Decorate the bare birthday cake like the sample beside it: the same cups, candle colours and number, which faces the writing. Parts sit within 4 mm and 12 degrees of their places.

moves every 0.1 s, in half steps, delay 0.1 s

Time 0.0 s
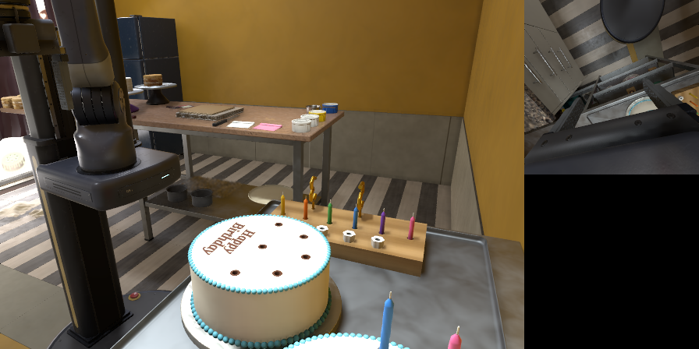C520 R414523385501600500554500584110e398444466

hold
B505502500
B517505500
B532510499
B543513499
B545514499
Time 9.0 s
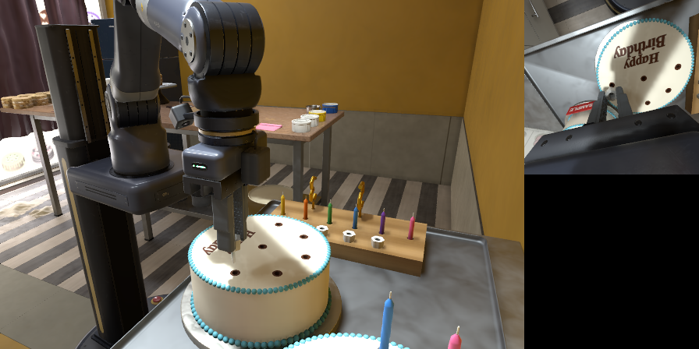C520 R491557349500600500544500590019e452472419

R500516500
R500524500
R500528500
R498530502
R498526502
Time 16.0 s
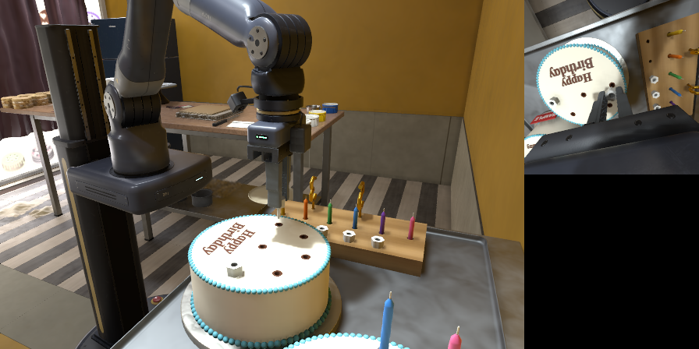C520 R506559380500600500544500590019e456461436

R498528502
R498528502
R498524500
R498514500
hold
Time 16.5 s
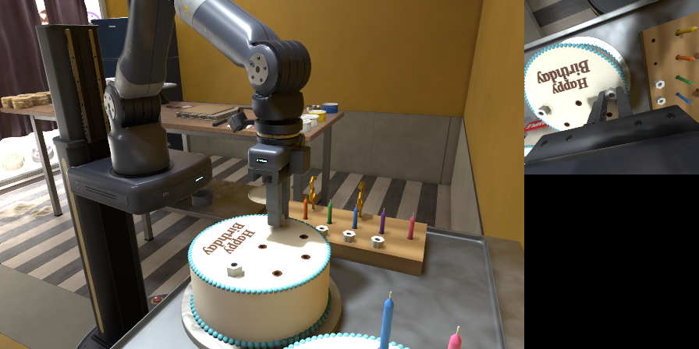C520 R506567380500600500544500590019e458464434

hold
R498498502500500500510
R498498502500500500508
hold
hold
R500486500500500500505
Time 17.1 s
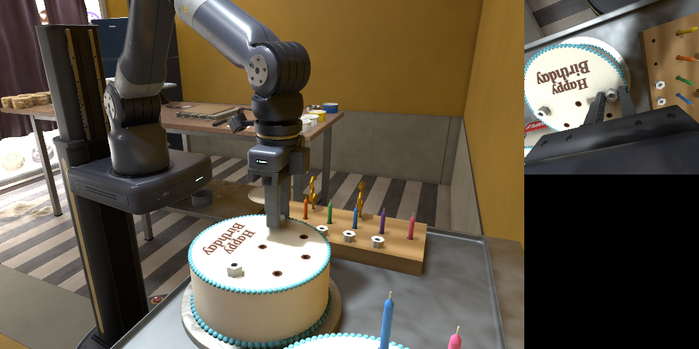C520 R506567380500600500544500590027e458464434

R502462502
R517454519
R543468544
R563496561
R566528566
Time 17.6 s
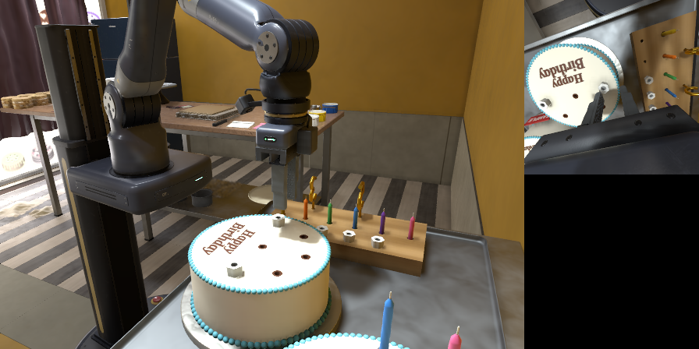C520 R511559385500600500544500590032e458461438

R559554560
R552570553
R538568539
R519552521
R505530509
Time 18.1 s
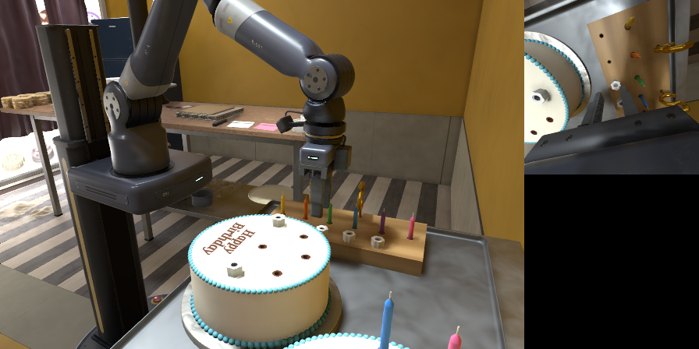C520 R527573400499600500544500590032e470467441

R499512504
hold
hold
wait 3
R498498498
hold
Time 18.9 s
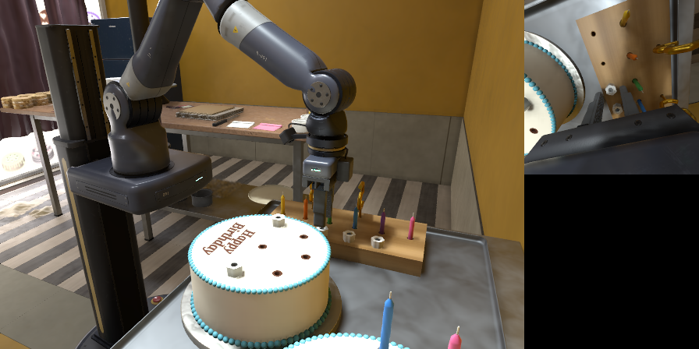C520 R527578401500600500544500590032e472469441

hold
hold
R496512499
R496524499498500500496
R498526500
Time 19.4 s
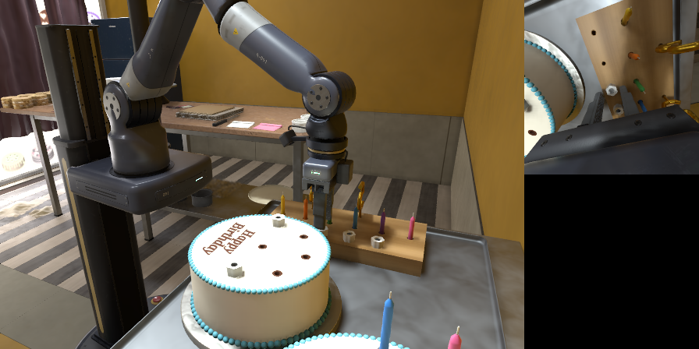C520 R527580401500600500544500590031e472470440

R498518500
R498510500
R498502500
hold
R498498502500500500489
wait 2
R498498500
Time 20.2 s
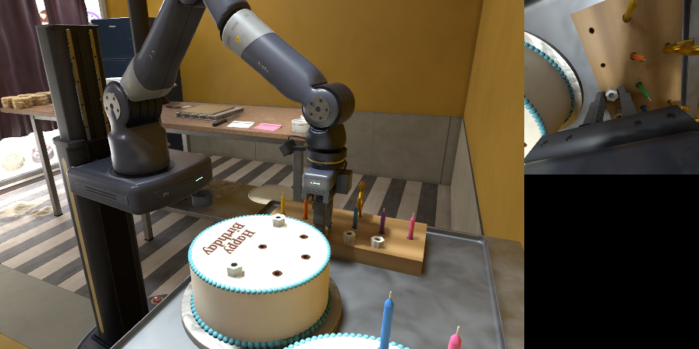C520 R527583401500600500544500590028e474472439

hold
hold
hold
R498498500500500498496
hold
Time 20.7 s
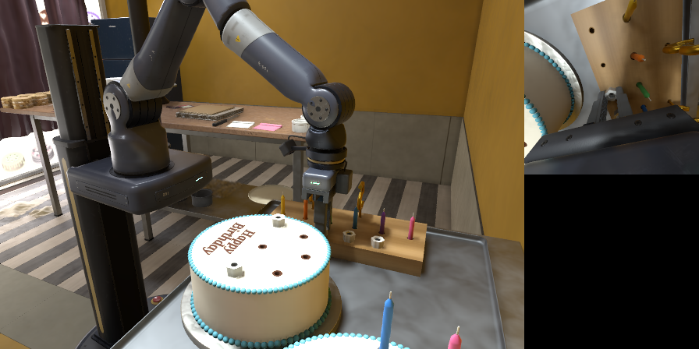C520 R527583401500600500544500590019e474472439

R498498500500500500500
hold
R498496500
R498480500
R498460500
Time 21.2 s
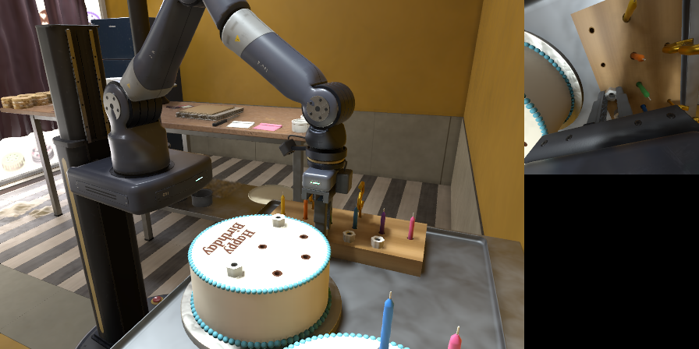C520 R527583401500600500544500590019e473471439

R496444497
R493434491
R486426473
R477426454
R472436435
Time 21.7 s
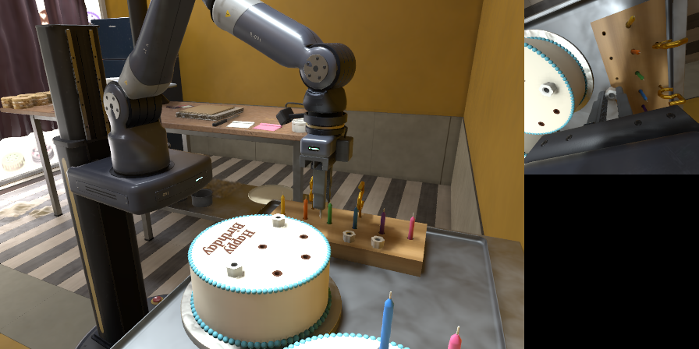C520 R526565396500600500544500590019e468466441

R468452424
R463466417
R463478417
R469492430
R480506452
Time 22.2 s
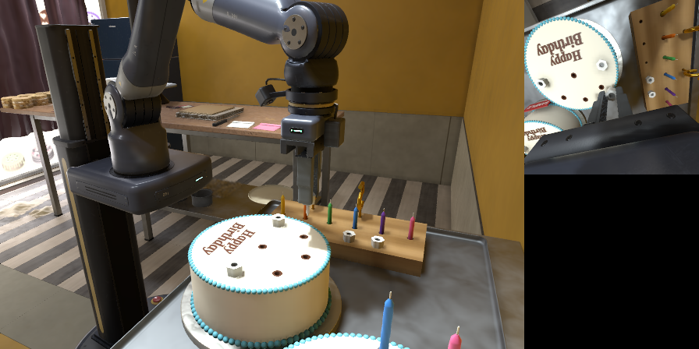C520 R517555375500600500544500590019e462467433

R488512476
R495512493
hold
hold
hold
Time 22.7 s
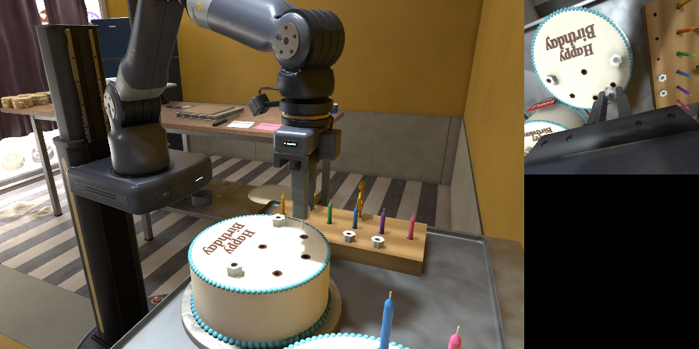C520 R515558370500600500544500590019e462469429

R500504502
R502512502
R502518502
R500518502
R498522502
R498524502
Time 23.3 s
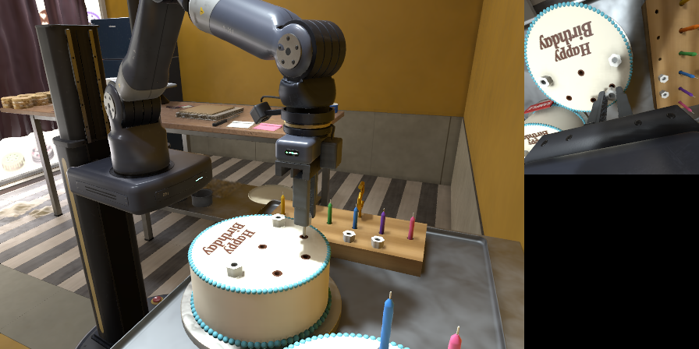C520 R516561370500600500544500590019e463471429

R498522502
R498518502
R498510502
hold
hold
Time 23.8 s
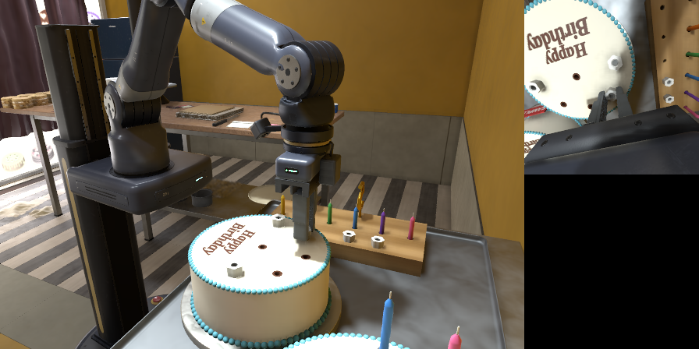C520 R515567370500600500544500590019e464472428

R498500500500500500510
R498500500500500500508
hold
hold
R498488502500500500505
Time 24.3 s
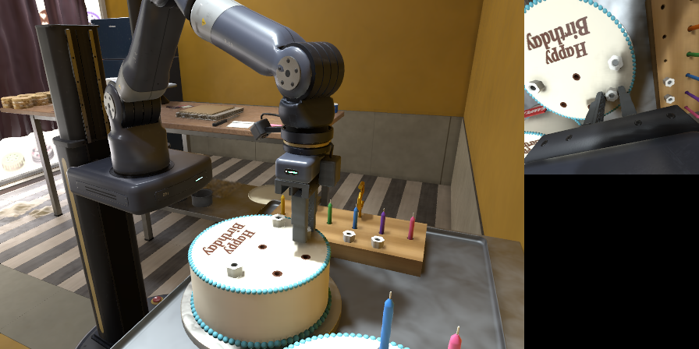C520 R515567370500600500544500590027e464472427

R500470502
R510462514
R531464536
R546484552
R553514558
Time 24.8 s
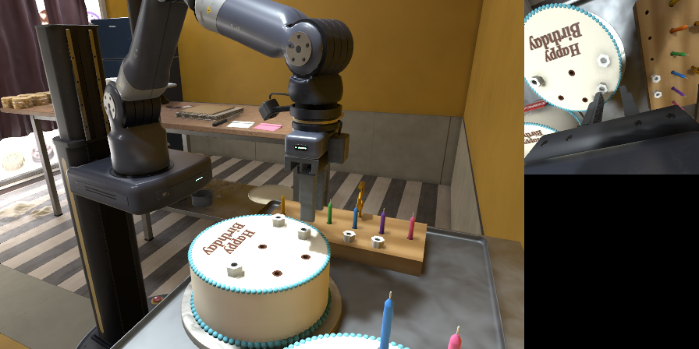C520 R520560375500600500544500590032e464470431

R553536560
R553546560
R548550555
R542552550
R532546538
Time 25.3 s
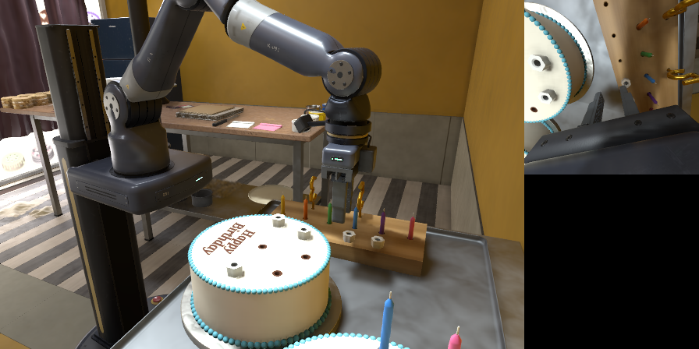C520 R535571391500600500544500590032e473473436

R518532523
R508518512
R501506504
hold
hold
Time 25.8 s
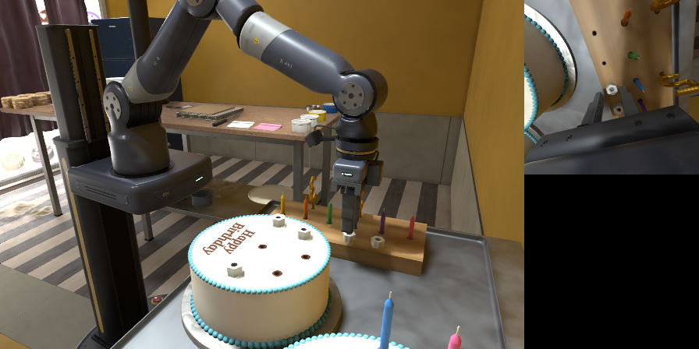C520 R539578396500600500544500590032e478477437

R498512502
R500526502500500500496
R500528502
R500518502
R498508502
